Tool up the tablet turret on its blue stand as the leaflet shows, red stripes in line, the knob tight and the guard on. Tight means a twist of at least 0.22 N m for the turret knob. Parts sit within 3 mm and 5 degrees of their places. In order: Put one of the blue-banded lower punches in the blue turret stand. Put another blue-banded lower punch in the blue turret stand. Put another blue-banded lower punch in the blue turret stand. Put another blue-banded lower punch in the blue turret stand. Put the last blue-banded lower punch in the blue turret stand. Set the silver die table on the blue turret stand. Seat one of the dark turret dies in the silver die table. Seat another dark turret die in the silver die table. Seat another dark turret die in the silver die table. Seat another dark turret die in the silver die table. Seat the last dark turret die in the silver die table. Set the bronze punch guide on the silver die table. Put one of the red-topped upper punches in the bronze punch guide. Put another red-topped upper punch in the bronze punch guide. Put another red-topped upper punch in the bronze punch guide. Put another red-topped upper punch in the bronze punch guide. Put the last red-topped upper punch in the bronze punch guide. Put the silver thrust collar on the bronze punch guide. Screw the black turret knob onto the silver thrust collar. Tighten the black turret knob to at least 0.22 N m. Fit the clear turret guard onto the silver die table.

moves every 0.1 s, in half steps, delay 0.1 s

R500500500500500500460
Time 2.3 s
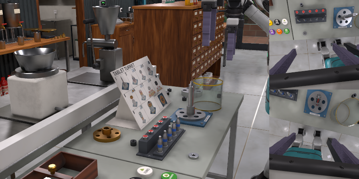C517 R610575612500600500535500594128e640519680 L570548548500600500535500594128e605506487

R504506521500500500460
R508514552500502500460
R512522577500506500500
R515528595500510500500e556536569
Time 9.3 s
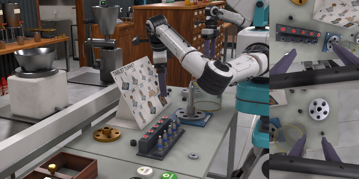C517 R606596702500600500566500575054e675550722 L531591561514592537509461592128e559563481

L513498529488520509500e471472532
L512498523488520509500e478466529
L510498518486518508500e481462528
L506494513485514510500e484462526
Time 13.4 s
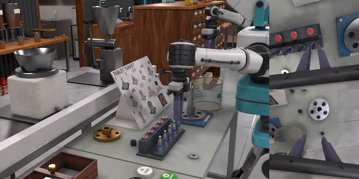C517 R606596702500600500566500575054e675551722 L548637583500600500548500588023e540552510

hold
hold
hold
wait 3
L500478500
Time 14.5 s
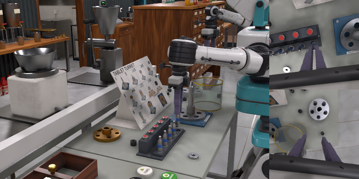C517 R606596701500600500566500575054e675551722 L548629585500600500548500588009e540549511

L501440587500508500500e488462586
L501444594500510500500e494462592
L501446594502512501500e499468591
L501446594502512501500
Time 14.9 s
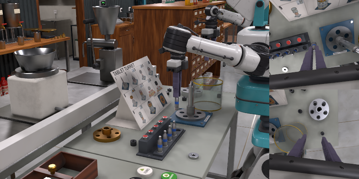C517 R606596702500600500566500575054e675551722 L548616603500600499553501585009e538540530

L504446594502512501500
L515446591502512501500
L528444585502512501500
L550446572502512501500e529470571
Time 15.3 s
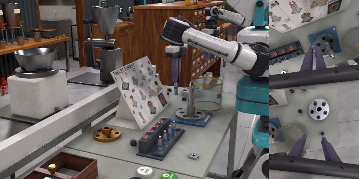C517 R606596702500600500566500575054e675550722 L550604624500600499561500580009e540536550

L566458556502512501500e531470561
L570492540502512501500e521488546
L562532526500512500500e511506537
L545572515501510498500e498526527
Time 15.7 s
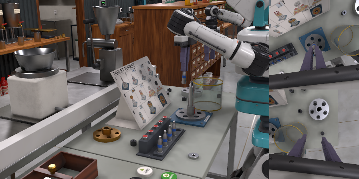C517 R607596702500600500566500575054e675551722 L563596636499600500568501574009e546531563

L527594509501510498500e490540520
L516604505501510498500e487550518
L510604503500508500500e490548517
L503590502500506500500
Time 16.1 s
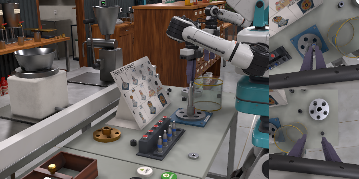C517 R606596702500600500566500575054e675551722 L570615639500600500573500568009e544538569

L502570501
L500538500
hold
L500498500
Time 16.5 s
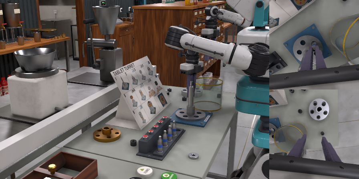C517 R606596702500600500566500575054e675551722 L571631639500600500575500566009e543546571

hold
L500500500
L500510500
L501520498
L500524500
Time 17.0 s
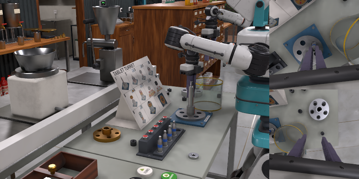C517 R606596702500600500566500575054e675551722 L571632639500600500575500566009e543547572

L500524500
L500514500
hold
hold
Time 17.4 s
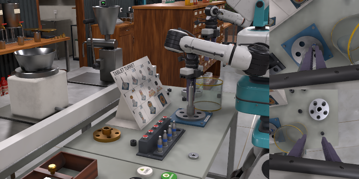C517 R606596702500600500566500575054e675551722 L571636639500600500575500566009e543549572

L500502500500500500514
hold
hold
hold
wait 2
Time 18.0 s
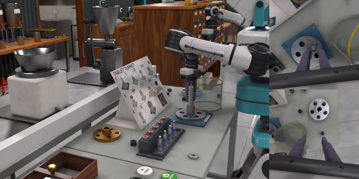C517 R606596702500600500566500575054e675551722 L571636639500600500575500566023e543549572

L500490500
L498472499
L485462493
L464462483500498500500e493476470
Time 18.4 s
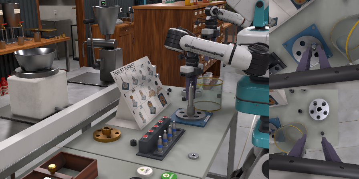C517 R606596702500600500566500575054e675551722 L570632639499600500575500566023e543548572

L447470475500496500500
L444484473500494500500
L444494469500492500500
L440498459500490500500
